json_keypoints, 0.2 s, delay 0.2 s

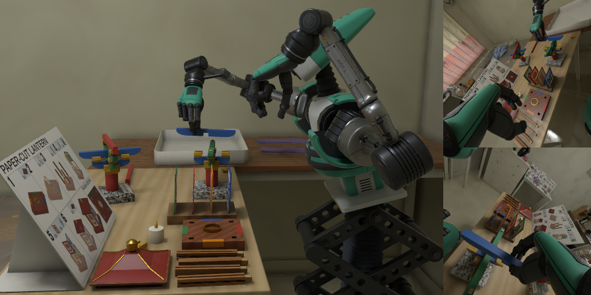R 505 -75 215, 1 0 -100, 9 100 0, 11, tips 15 32 124, 24 57 126, 7 58 125, -9 38 58, -21 40 52. L 300 372 335, 0 -1 -100, -87 50 0, 30, tips 15 -24 124, 23 -69 126, 6 -69 125, -10 -40 66, -21 -39 60. Base. Camera 392 1473 498, 2 -98 -22, -100 -2 0
{"right": {"points": [503.7, -74.6, 335.4, 503.4, -90.1, 215.4, 506.2, -59.5, 215.4], "thumb": [14.9, 31.9, 124.4], "index": [24.0, 57.2, 125.6], "middle": [6.8, 58.1, 124.9], "ring": [-9.4, 37.9, 58.4], "little": [-21.3, 39.9, 52.2]}, "left": {"points": [300.9, 373.0, 455.3, 278.6, 384.7, 335.3, 322.0, 359.9, 335.3], "thumb": [15.0, -24.1, 124.5], "index": [23.5, -69.2, 125.7], "middle": [5.9, -68.9, 125.0], "ring": [-10.0, -40.3, 65.8], "little": [-21.4, -39.1, 59.5]}, "base": [0.0, 0.0, 0.000]}

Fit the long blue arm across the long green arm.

{"right": {"points": [485.4, -60.2, 311.3, 485.6, -69.5, 191.2, 485.8, -49.5, 191.3], "thumb": [17.1, 50.7, 118.4], "index": [21.7, 47.3, 121.8], "middle": [5.7, 49.9, 120.8], "ring": [-9.5, 37.8, 58.4], "little": [-21.1, 39.9, 52.1]}, "left": {"points": [300.5, 372.4, 455.3, 278.4, 384.2, 335.4, 321.6, 359.5, 335.3], "thumb": [15.0, -24.3, 124.5], "ring": [-10.3, -39.8, 65.0], "little": [-21.1, -39.2, 59.2]}, "base": [0.1, 0.0, 0.000]}
